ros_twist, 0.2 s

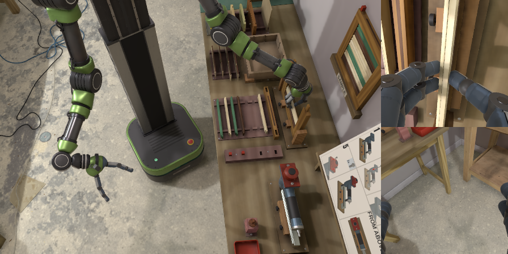R 516 -347 186, 74 37 -56, 41 -91 -6, 126, tips 0 -75 146, 12 74 147, -12 74 147. L 536 538 106, -6 -11 -99, 43 89 -13, 6, tips 0 12 145, 12 -11 146, -12 -11 146. Base. Camera 1074 -216 1395, -46 18 -87, 48 88 -7

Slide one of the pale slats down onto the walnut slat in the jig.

right_twist: {linear: {x: 0.000, y: 0.000, z: 0.000}, angular: {x: 0.00, y: 0.00, z: 0.00}}
right_gripper: {position: 0.126}
right_thumb: {thumb_x: 0.000, thumb_y: 0.000, thumb_z: 0.000}
right_index: {index_x: 0.000, index_y: 0.000, index_z: 0.000}
right_middle: {middle_x: 0.000, middle_y: 0.000, middle_z: 0.000}
left_twist: {linear: {x: -0.001, y: 0.000, z: -0.007}, angular: {x: 0.00, y: 0.00, z: 0.00}}
left_gripper: {position: 0.000}
left_thumb: {thumb_x: 0.000, thumb_y: 0.000, thumb_z: 0.000}
left_index: {index_x: 0.000, index_y: 0.000, index_z: 0.000}
left_middle: {middle_x: 0.000, middle_y: 0.000, middle_z: 0.000}
cmd_vel: {linear: {x: 0.000, y: 0.000}, angular: {z: 0.00}}
